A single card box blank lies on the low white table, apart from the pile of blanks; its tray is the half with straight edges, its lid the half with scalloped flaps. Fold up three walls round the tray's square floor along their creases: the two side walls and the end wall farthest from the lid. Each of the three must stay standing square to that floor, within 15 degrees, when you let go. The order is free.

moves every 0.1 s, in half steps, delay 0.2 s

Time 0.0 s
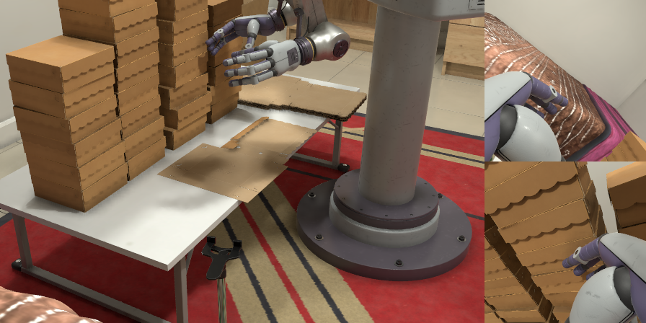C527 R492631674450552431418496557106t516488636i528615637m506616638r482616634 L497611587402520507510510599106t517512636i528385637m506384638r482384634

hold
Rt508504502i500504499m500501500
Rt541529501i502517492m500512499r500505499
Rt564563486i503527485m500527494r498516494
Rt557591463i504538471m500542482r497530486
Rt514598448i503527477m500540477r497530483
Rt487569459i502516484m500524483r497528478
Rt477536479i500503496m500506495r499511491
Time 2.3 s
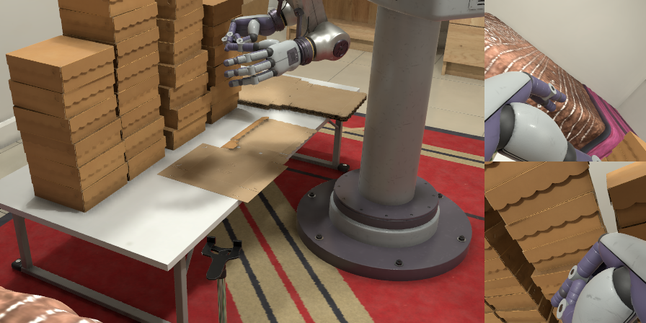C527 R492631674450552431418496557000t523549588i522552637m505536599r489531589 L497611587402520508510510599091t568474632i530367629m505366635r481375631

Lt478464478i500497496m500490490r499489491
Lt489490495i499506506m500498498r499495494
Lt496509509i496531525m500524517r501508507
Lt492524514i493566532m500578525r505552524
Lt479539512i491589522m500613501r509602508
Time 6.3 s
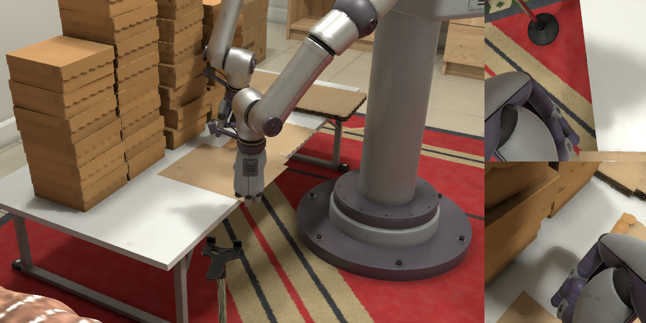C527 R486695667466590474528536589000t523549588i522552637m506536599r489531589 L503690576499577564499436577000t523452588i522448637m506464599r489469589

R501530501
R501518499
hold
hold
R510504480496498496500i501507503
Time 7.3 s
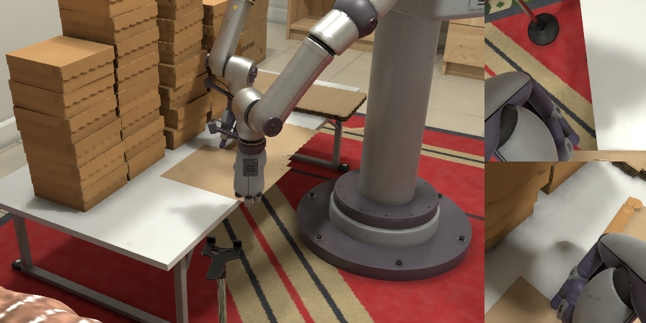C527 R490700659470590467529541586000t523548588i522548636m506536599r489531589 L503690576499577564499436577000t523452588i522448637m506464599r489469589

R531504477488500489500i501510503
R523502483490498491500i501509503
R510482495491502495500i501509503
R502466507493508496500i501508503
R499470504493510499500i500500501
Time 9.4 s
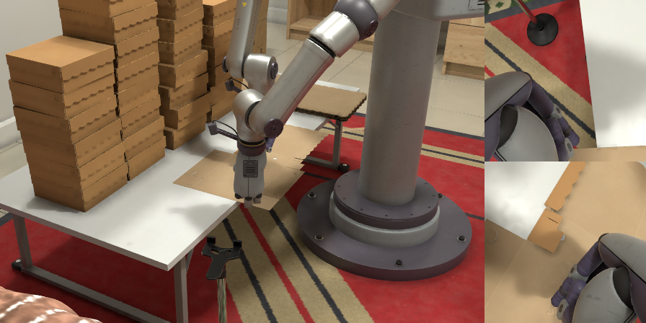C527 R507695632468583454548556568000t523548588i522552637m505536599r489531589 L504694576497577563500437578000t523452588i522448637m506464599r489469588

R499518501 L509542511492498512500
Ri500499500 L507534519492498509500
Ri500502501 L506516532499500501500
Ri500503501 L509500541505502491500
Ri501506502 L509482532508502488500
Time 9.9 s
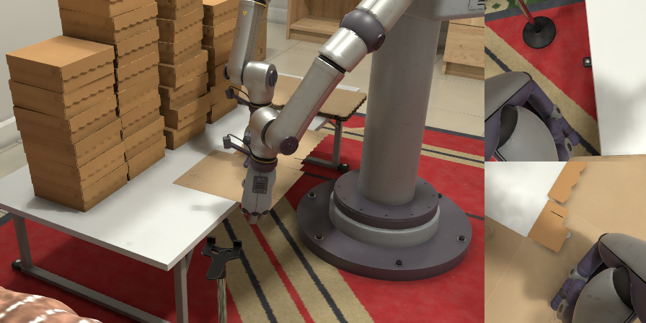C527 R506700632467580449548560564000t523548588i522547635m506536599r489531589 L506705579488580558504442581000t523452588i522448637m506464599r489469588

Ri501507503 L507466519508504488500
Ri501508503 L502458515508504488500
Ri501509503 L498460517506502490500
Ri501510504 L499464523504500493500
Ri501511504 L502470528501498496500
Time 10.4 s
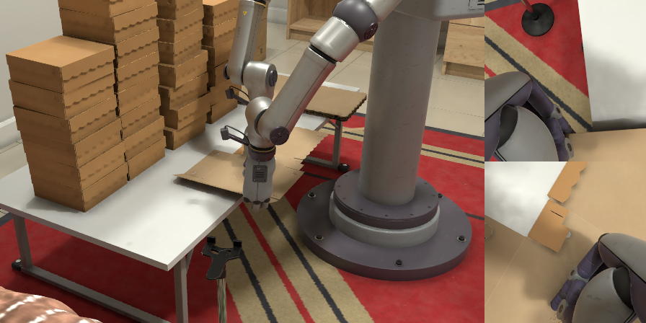C527 R506700632467580449548560564000t523548588i522547635m505536599r489531589 L508697586497577564500436577000t523452588i522448637m505464599r489469588

L506476529501496499500
Ri501512504 L509482529500496500500
Ri501512504 L511490526500496500500
Ri501513504 L511494523500496500500
L508498515501496499500i500502499
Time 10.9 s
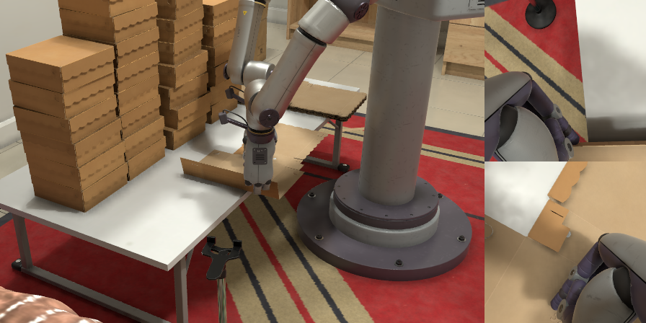C527 R506700632467580449548560564000t523548588i522548635m506536599r489531589 L509691594497577564497436577000t523452588i523447637m506464599r489469588

Ri501513504 L502500507501494499500
Ri501514504 L497500492499486499500
R501502501500498500500 L493492478497480500500i500503499
R495482512500490503500i501516505 L505466470496476499500i500502499
R490462523500482506500 L527444473496474499500i500501500
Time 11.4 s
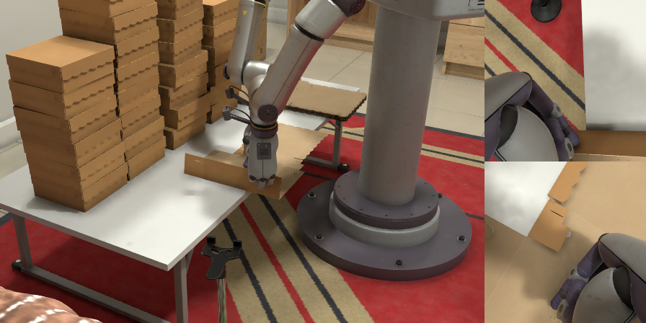C527 R506700632467580449547560564000t523548588i522548636m506536599r489531589 L510690595492577563489436576000t523452588i522449637m506464599r489469588

R479466535500478506500i501511503 L552448501496476499500i500498501
R473482546500478506500i500494498 L574466531494476498500i500499501
R468492560500478506500 L580498555494476498500i500498501
R464494570502478507500 L577528563497476497500
R462496573502478507500i500495499 L557558553497480497500
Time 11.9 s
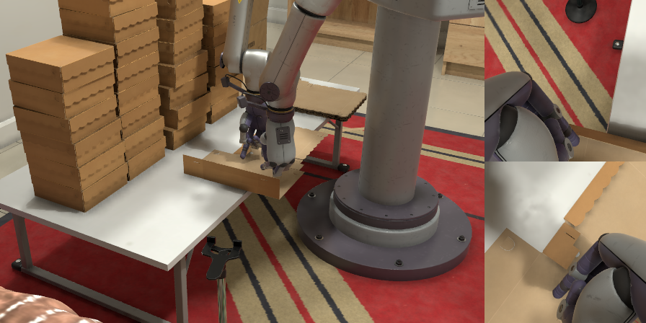C527 R502693641473578443532563571000t523548588i523561640m506536599r489531589 L521679595477580556471440574000t523452588i522449637m505464599r489469588

R460498572502478507500i500498500 L532576536497484497500
R463498563502478507500i500497499 L515572519497486497500
R466502553500478508500i500497499 L508560509497488497500
R472516537499480507500 L502546504
R476528527500480506500 L500536503499498499500
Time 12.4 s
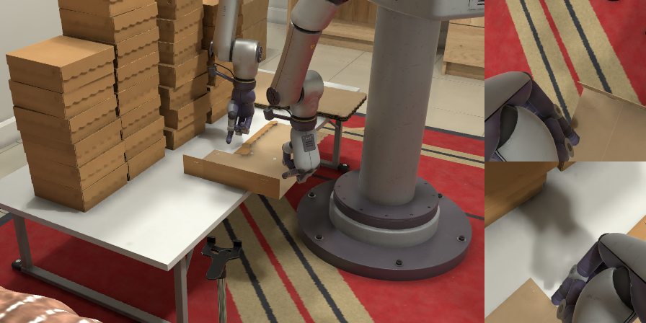C527 R492692660480577439512564576000t523548588i523554638m505536599r489531589 L532696605470581550458442570000t523452588i522448637m505464599r489469588

R488522513502488504500 L497526500
R496508504 L497518500
L499510501
hold
L500500500
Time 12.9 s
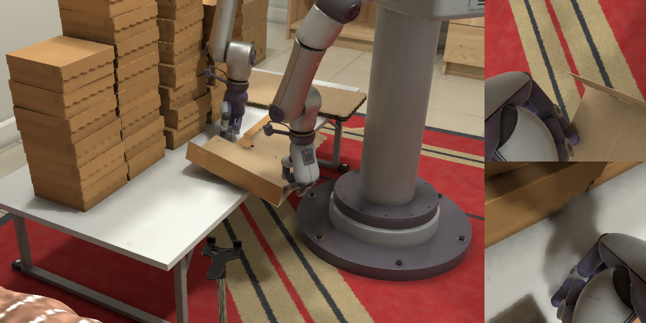C527 R488697665485576437500564577000t523548588i522552637m506536599r489531589 L532704606470582548456443569000t523452588i522448637m506464599r489469588

hold
R498502496
R497504479497502497500 L499496501
R496506462493502496500 L500494503
R495506461491504495500 L500496503
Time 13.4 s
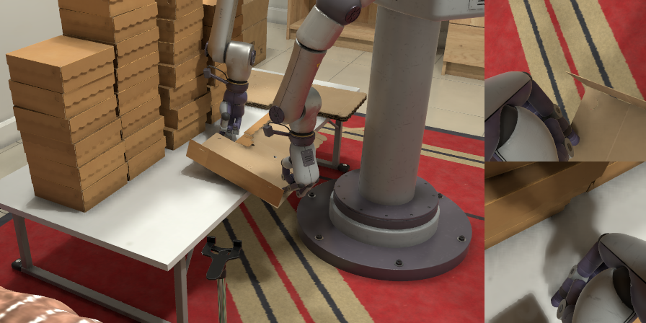C527 R488697663485576436502564576000t523548588i522552637m505536599r489531589 L532704606470582548456443569000t523452588i522448637m506464599r489469588

R493502469491504495500 L499496501
R495500485 L499492499500498500500
R498500496 L499486499500496500500
L499470501500496500500
L493458505500496500500
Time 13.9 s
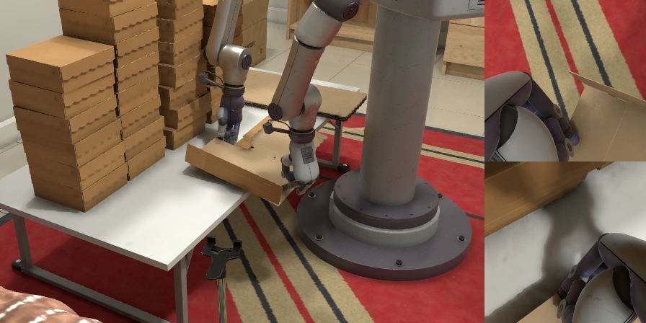C527 R487697656486573433505568573000t523548588i522552637m505536599r489531589 L531701606469582548455443569000t523452588i522448637m506464599r489469588

L466454518499496499500
L440456532499496499500
L437472535
L446488527500496500500
L449496527
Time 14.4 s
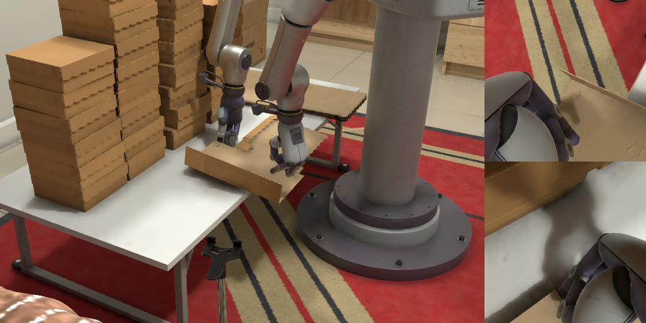C527 R487697656486573433505568573000t523548588i522552637m506536599r489531589 L521691611468583546452444568000t523452588i522448637m506464599r489469588

L448502529500496500500
L437518535500496500500
L427532540
L452534527502498504500
L482530508
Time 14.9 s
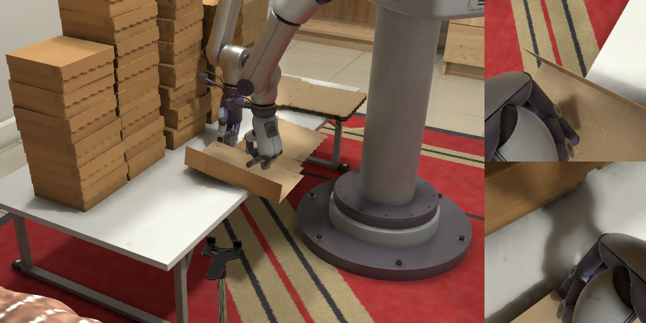C527 R487697656486573433505568573000t523548588i522552637m505536599r489531589 L504694620467583544450445566000t523452588i522448637m506464599r489469588

L499528499503498505500
L501524499502500507500
L500516500
hold
Ri500498499 L501504501i501494502
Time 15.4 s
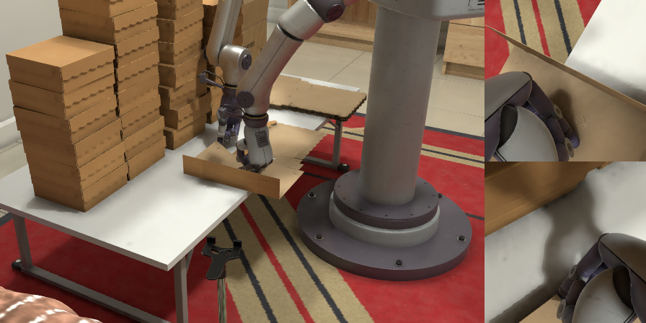C527 R487698656486573433505568573000t523548588i523553637m506536599r489531589 L502700621463581545452442565000t523452588i522453635m505464599r489469588

Li501493503
R500496497i500497499 Li501492503
R498486490501498499500i500501500 Li501491503
R498476485504496496500 Li501490504
R507472483504494496500i500498499 Li501489504
R519474485505494497500 Li501488504
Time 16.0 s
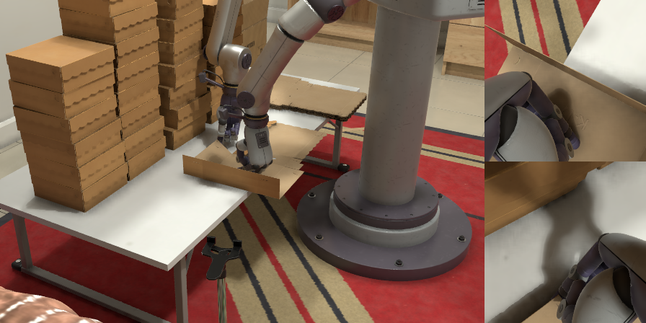C527 R487696655487573433505568573000t523548588i523553638m506536599r489531589 L502700621463581545452441565000t523452588i522453635m506464599r489469588

R526482486505496497500i500496499
R525486487504496496500i500496499 Li501487504
R522492490504494496500
R516496491504494496500i500498499 Li501486505
R512498492505494494500
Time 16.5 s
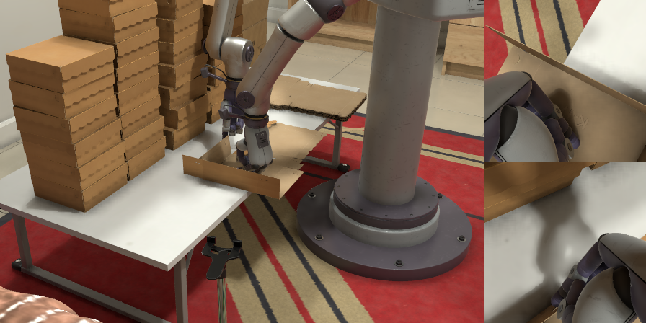C527 R492690651493577436504564577000t523548588i522551637m506536599r489531589 L502700621463581545452441565000t523452588i522453635m505464599r489469588

R505498497505496494500 Li501485505
R492498503503508497500i500500499
R482492511503518500500 L503502500i501484505
R493470523504524498500i500501500 L509484492501504499500
R513452525504524498500 L519466485503506500500i501484505
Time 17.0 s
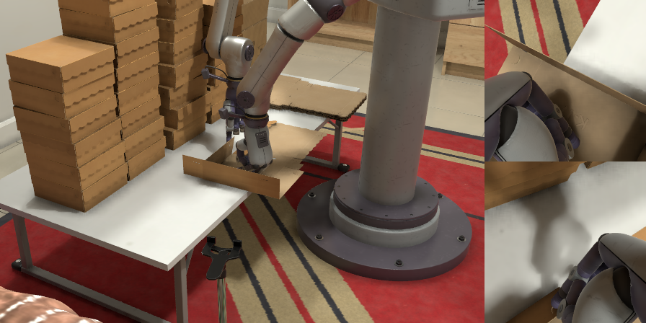C527 R493689651495579439507561579000t523548588i522550636m506536599r489531589 L502699622463581546452441565000t523452588i522452636m506464599r489469588

R534458495503524500500 L534472477503506500500i501487503
R553480459504524498500i500501500 L547486472503508500500i500503499
R556518434504526498500 L559494467503508500500i499511497
R545552428504526498500 L571496462503508500500i499512497
R529570446504524498500 L581496460503508500500i499506498
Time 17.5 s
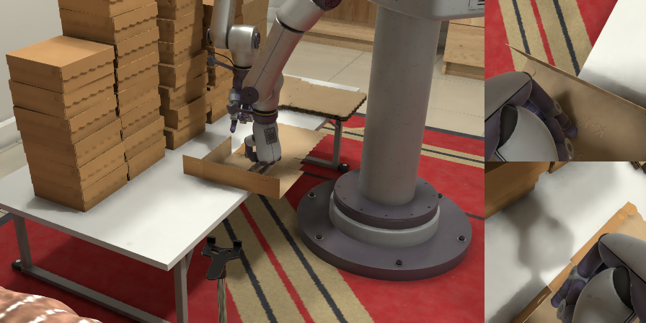C527 R500682648482581445526558577000t523548588i522551637m505536599r489531589 L510694616465580550456439566000t523452588i523437640m506464599r489469588

R515572468503522500500 L583498461503506500500i500503499
R508558488501514501500 L579498463503506500500
R507540501 L573504466503508500500
R502520504 L565524469503508500500i500501500
L554546476503506500500
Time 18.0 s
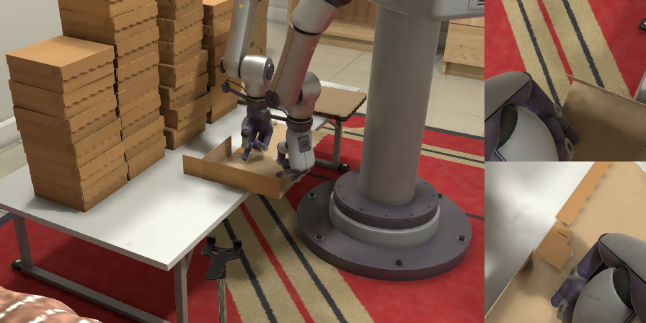C527 R505699638473583452540555573000t523548588i522551637m505536599r489531589 L532693606468577555461437567000t523452588i522448637m506464599r489469588

L528552493500504500500
Ri501507503 L496544510
L476524524
Ri501509503 L466502532
L470480524
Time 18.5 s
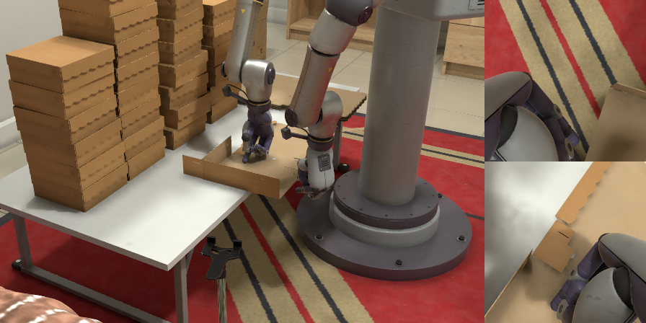C527 R505700639473583452540556573000t523548588i522546635m506536599r489531589 L540704604470576557464435568000t523452588i522448637m505464599r489469588

Ri501510504 L480466514
Ri501511504 L485460508
Ri501512504 L485460508
Ri501513504 L481464510
R500504500 L475470513
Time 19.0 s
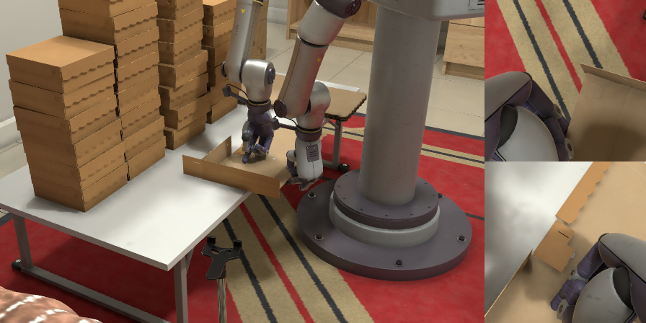C527 R505700639472583451540556573000t523548588i522547635m506536599r489531589 L533697609470577557464436568000t523452588i522448637m505464599r489469588

Ri501512504 L471476514
Ri501513505 L471482514
Ri501514505 L477490511
L481496510i500502499
Ri501513504 L486498506
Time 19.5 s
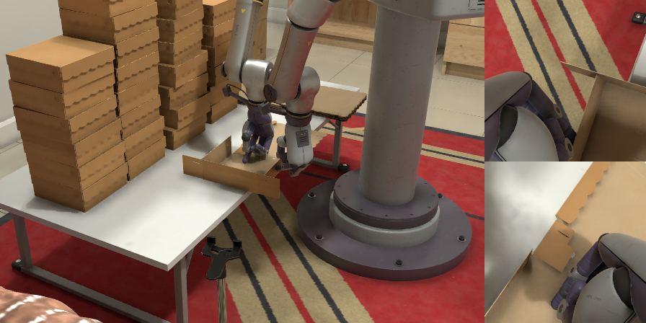C527 R505700639472583451540556572000t523548588i522548635m505536599r489531589 L526690612470577556464436568000t523452588i523447637m506464599r489469588

Ri501513504
Ri501514504 L511500494i500503499
Ri501516505 L523498489i500502500
L518498492i500502499
Ri501513505 Li500499501
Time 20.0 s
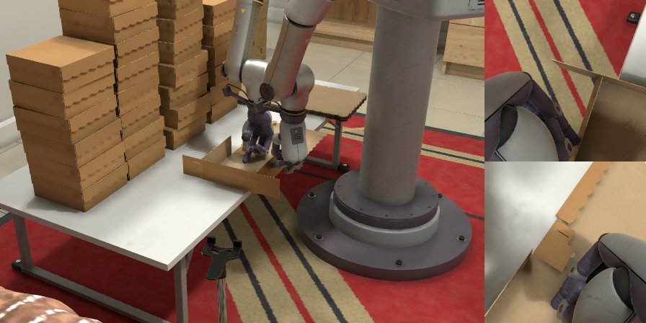C527 R505700639472583451540556572000t523548588i522549635m506536599r489531589 L526690613470577557464436568000t523452588i522449636m505464599r489469588

Ri501514505 Li500498501
Ri501511504
R501500501 L501502501
R502478504499500499500i501508504 L510506506500502500500
R505454510497502500500i501508504 L518508513500506500500
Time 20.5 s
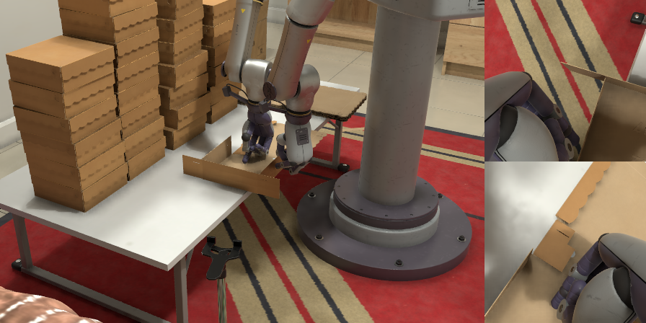C527 R505699638472583451540556572000t523548588i522550635m506536599r489531589 L528690612470577557464436568000t523452588i522448637m505464599r489469588

R505436515i500496499 L511512521500508500500
R507426522499502501500i500495499 L499512523500506500500
R510424528499502501500 L486508525
R515428535497502500500i500498500 L475502526
R515436537497502500500 L470500527
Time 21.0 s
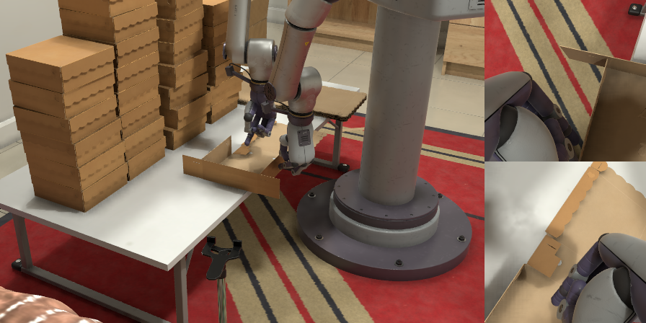C527 R507683643470581450541558570000t523548588i523553637m506536599r489531589 L529692617472576558468436569000t523452588i522448637m506464599r489469588

R517444542 L470500524
R520450544499502501500 L477500517
R520454547 L485498511500502500500
R521460551499502501500 L503486497500504500500
R523466552499502501500 L519470482500504500500
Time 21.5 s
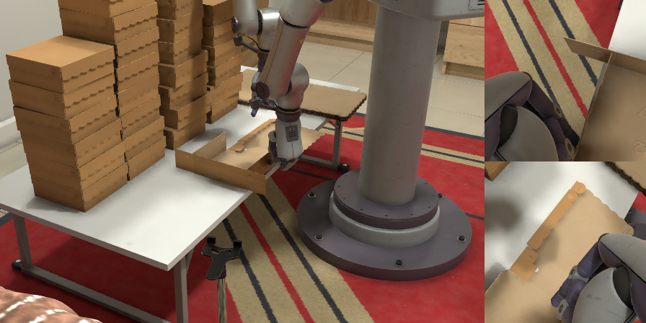C527 R512667655469580448541561568000t523548588i522552637m506536599r489531589 L522692623473577558468436570000t523452588i522448637m505464599r489469588

R515480532 L520446475500504500500
L517426475500506500500
L512420471500506500500
L509424465501506499500
L505430459501506499500
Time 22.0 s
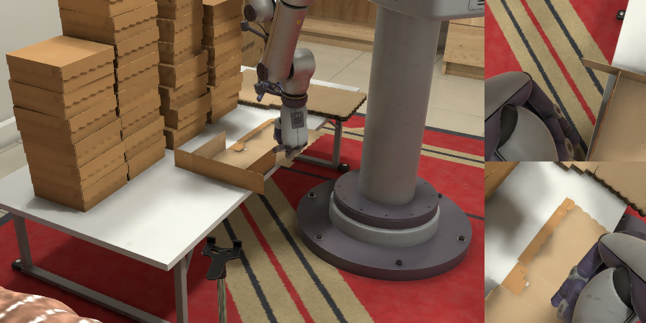C527 R516662662468579448542561567000t523548588i522552637m506536599r489531589 L526676617475577559471436571000t523452588i522448637m505464599r489469588

L501436453500506500500
L501462472
L501488490501502499500
hold
hold
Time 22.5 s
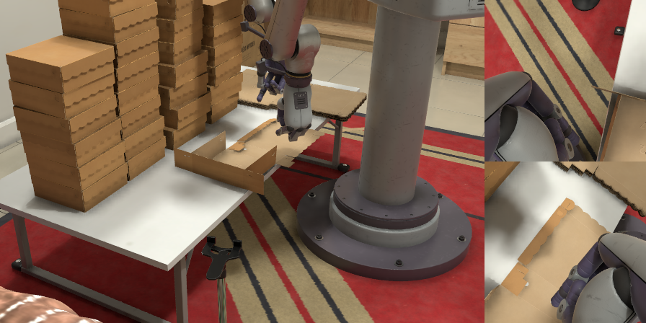C527 R516662662468579448542561567000t523548588i522552637m505536599r489531589 L527664608478577560474436572000t523452588i522448637m505464599r489469588

hold
hold
hold
hold
hold
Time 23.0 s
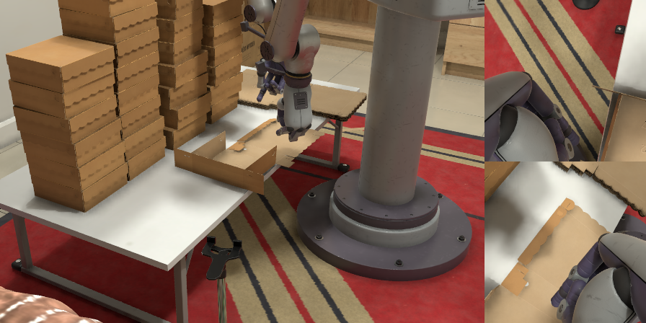C527 R516662662468579448542561567000t523548588i522552637m505536599r489531589 L527664608478576561474436572000t523452588i522448637m505464599r489469588

hold
hold
hold
hold
hold
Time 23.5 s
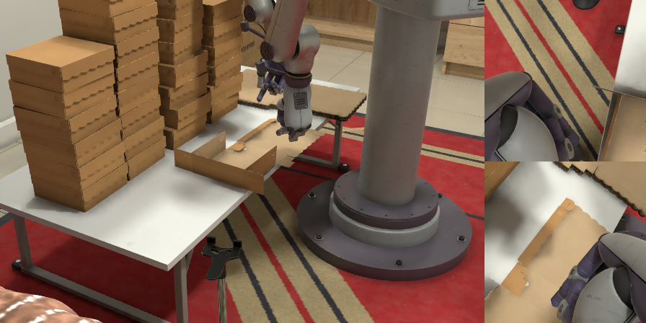C527 R516662662468579448542561567000t523548588i522552637m506536599r489531589 L527664608478576561474436572000t523452588i522448637m506464599r489469588

done
